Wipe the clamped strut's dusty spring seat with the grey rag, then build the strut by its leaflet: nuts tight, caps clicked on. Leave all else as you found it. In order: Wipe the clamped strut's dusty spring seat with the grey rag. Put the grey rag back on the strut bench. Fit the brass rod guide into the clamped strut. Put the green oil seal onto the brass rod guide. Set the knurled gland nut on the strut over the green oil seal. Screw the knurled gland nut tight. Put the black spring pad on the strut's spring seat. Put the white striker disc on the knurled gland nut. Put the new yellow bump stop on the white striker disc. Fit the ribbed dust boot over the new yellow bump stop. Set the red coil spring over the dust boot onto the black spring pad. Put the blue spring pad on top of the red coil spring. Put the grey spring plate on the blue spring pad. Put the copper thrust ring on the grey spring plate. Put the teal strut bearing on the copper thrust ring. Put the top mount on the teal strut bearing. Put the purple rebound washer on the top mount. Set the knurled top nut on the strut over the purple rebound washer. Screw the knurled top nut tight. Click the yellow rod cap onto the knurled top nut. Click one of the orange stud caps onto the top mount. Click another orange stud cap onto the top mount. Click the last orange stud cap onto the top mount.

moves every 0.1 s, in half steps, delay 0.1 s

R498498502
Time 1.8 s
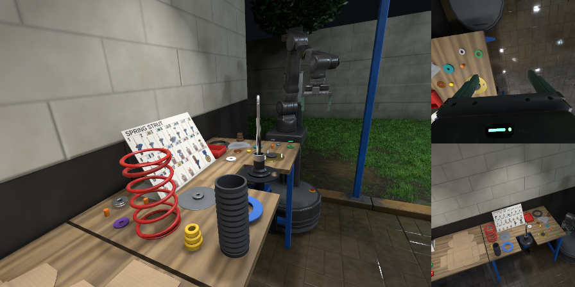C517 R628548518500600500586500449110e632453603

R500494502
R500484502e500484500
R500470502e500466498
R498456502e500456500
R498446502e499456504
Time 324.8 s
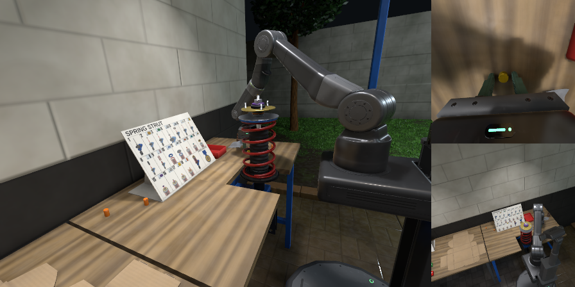C517 R541603528500600500412500547038e559469476

hold
hold
hold
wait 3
R499466494
R496432487500498500500
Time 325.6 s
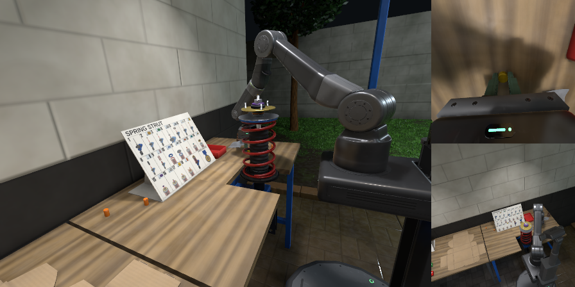C517 R541602528500600500412500547021e559467475

R489410472500492500500
R484404456500486500500
R482400444500482500500
R484398434500480500500
R487400429500480498500
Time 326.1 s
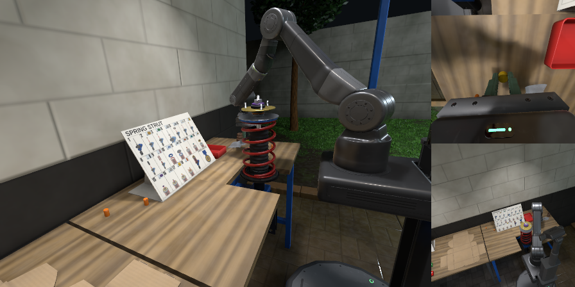C517 R538580520500600500408500538021e563452463

R491402428500478498500
R491404428500476500500
R493404428498474500500
R495404428498476500500
R497406427500476500500
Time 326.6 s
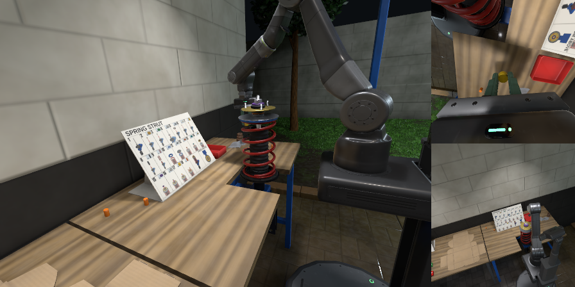C517 R535553500500600500402500517021e573435441

R498408425500474500500
R500408423498474500500
R500410423498474500500
R502414420500472498500
R507422415500470498500
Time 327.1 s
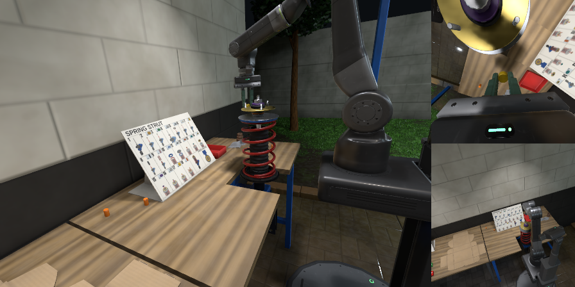C517 R534528480500600501400500493021e589425420

R512432412498470500500
R518450419498472500500
R518466432498476500500
R513484451498482500500
R508496468500488500500
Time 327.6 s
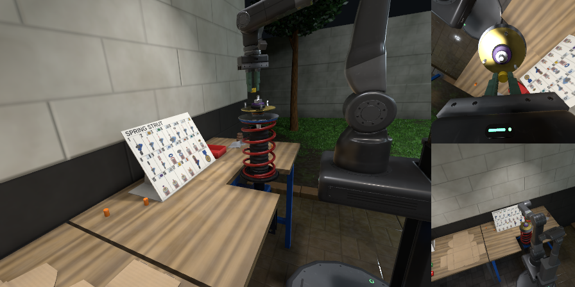C517 R538512457500600500406500466021e609421406

R503502485
R501500496
hold
hold
R500500500
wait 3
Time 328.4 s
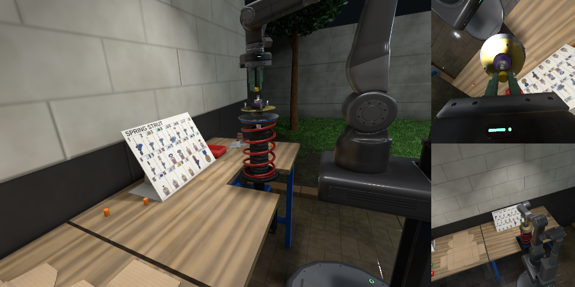C517 R539512454500600500407500462021e610421405

hold
R500500502
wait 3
R506502487
R512502477
R511500484
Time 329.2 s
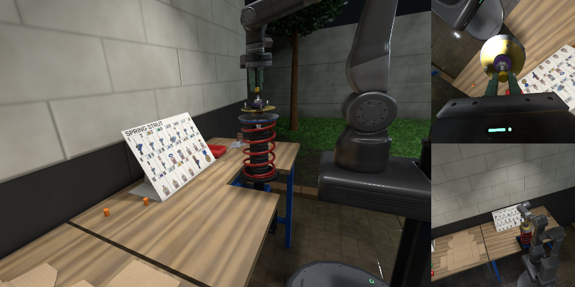C517 R540512452500600501407500463021e612421404

hold
hold
hold
R500498498
hold
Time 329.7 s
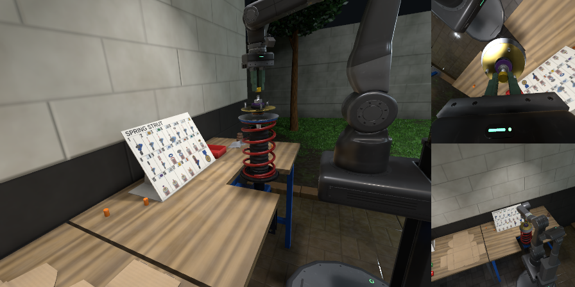C517 R540512452500600500407500463021e613421404

R500502500
R500512500498500500500
R500522500
R500526500
R502522498500498500500
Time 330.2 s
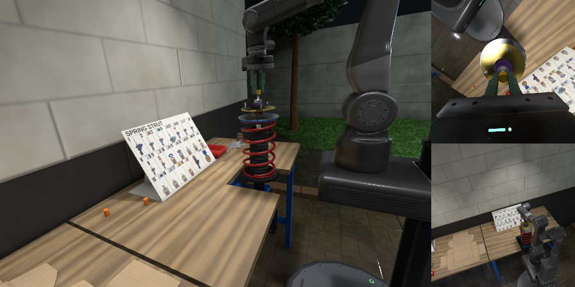C517 R540515452500600500407500463021e611421404

R502514498
R500504500
hold
hold
R500506500
R500512500
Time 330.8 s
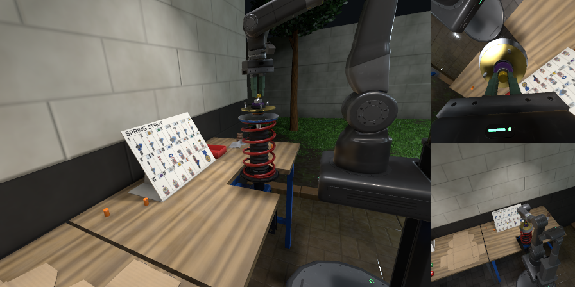C517 R540518451500600500408500462021e610421405

R500514500
R500520500
hold
hold
hold
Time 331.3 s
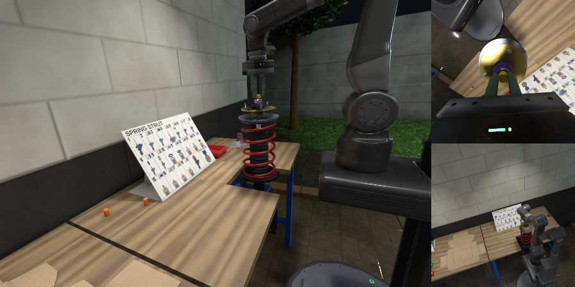C517 R540518451499600500408500462021e610421405

R500508500
R500498500
R500496500
hold
hold
R500496500500500500517
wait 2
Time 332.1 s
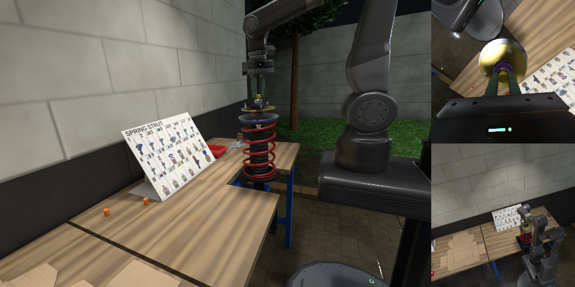C517 R540518451500600500408500462021e610421405

hold
hold
hold
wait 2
R502474500
R503452504500500500494
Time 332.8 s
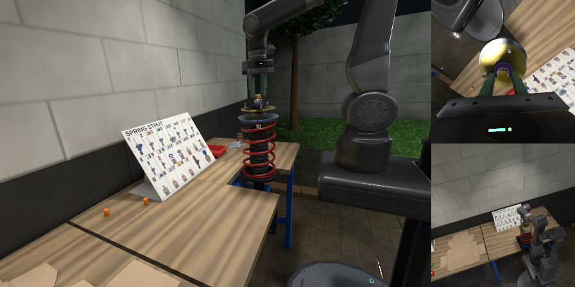C517 R540518452500600500408500462038e610421405

R508458521500496500500
R512480541500492498500
R518504566500486498500
R526524585500482500500
R531546592500478500500
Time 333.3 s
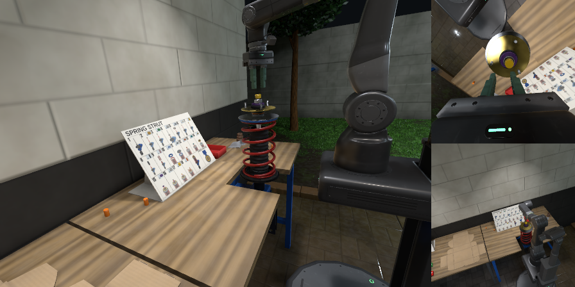C517 R543511460500600499410500456032e610421405

R533564590502476500500
R534578585502474500500
R535582581502474500500
R534586577502474500500
R536588575502474500500
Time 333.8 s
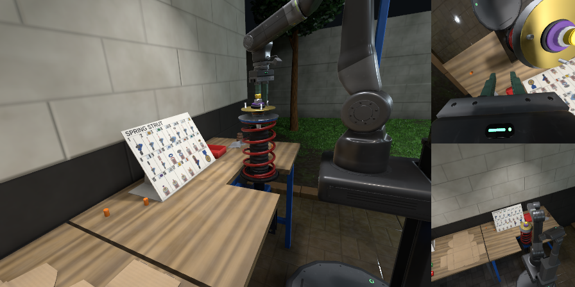C517 R551528484500600499422500437032e597423419

R536588575502476500500
R536586575502476500500
R536586575502476500500
R536584577500476500500
R538584576500476500500
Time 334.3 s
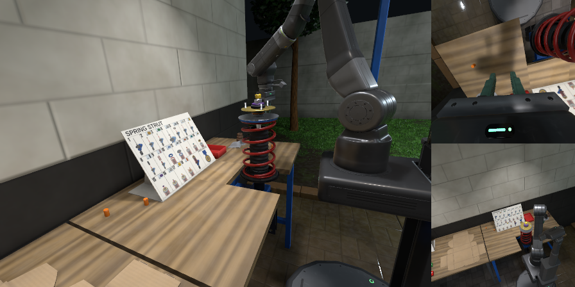C517 R561552505500600499439500421032e586431441

R541582578502476500500
R541582578502476502500
R540580576502476502500
R537574570502478500500
R534564563502480500500
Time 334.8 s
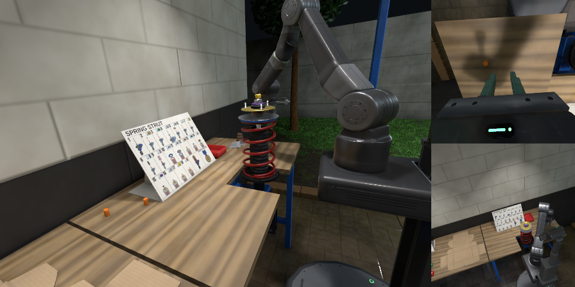C517 R572575526500600499458499409032e582446467

R525548548502486500500
R518532531502490500500
R509514515
hold
hold
